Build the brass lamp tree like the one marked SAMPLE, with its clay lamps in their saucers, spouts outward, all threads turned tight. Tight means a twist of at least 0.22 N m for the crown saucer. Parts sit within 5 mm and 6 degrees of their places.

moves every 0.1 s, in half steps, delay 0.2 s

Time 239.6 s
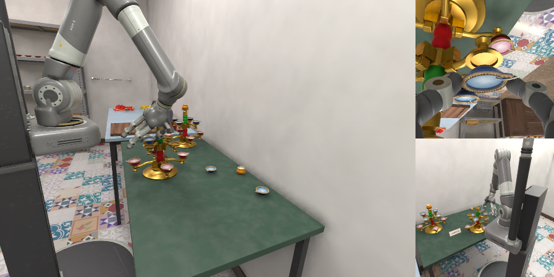C516 R436559456458582539426493433050t500462676i530595676m500536678r470598675e403426437

hold
R502508501
R502518501
R500518500
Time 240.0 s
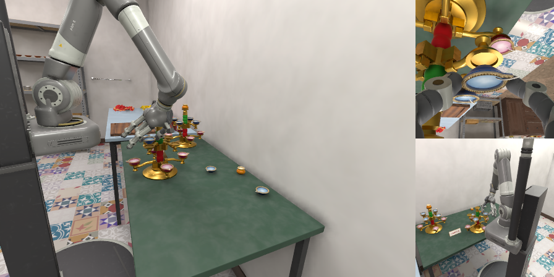C516 R437559456458582539426494433050t500462676i530595676m500536678r470598675e403426437

R500514500
R500510500500502500500
R500506500
hold
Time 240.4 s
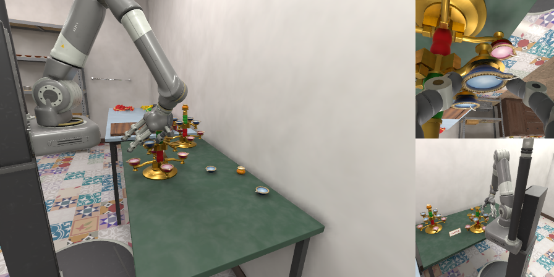C516 R437563456458582539426494433050t500462676i530595676m500536678r470598675e406428438

hold
R500502500t500505499m500492499
Rt500502500m500497500
R500500500t500499500m500501500
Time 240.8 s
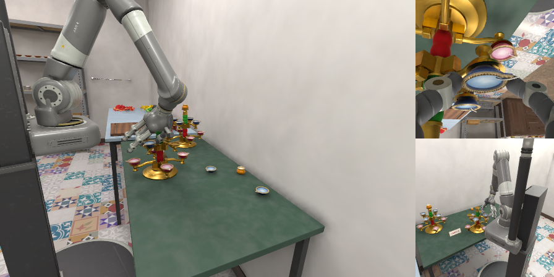C516 R437563456458582539425493434050t500462676i530595676m500536678r470598675e407428438

Rt500497500m500502500
Rt500496500m500503500
Rt500495500m500504500
Rt500494500i500513493m500506500r500513492
Rt500495500i500520489r500515491
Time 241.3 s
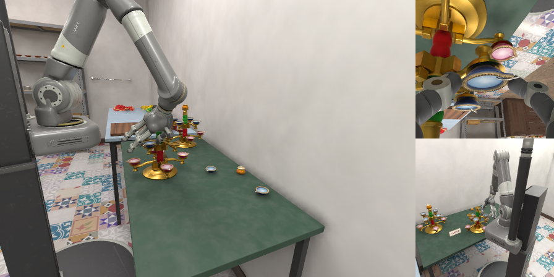C516 R437563456458582539425493434055t500460676i530595676m500539678r470598675e407428438

Rr500516490
Ri500518488r500514490
Ri500512491r500511491
Ri500509493
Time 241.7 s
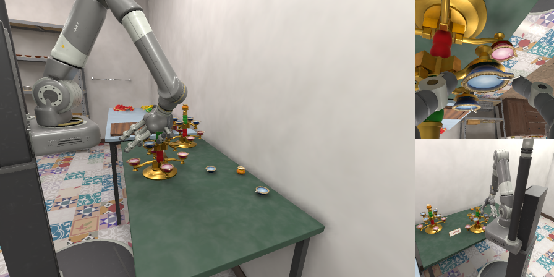C516 R437563456458582539425493434066t500455676i530611667m500544678r470612667e407428438

Ri500505496r500505496
R500498500r500505496
R500492500
R500470500
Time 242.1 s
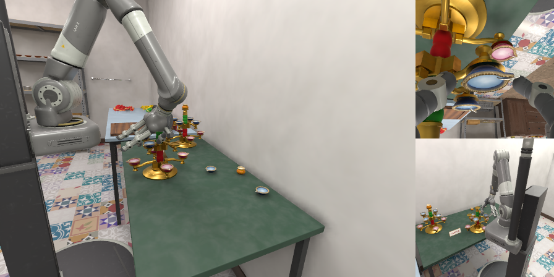C516 R437563456458582539425493434067t500454676i530624658m500544678r470620661e407428438

R505450498500496500500
R536458491499476497500r500502498
R569478483497454496500
R590492481496438496500
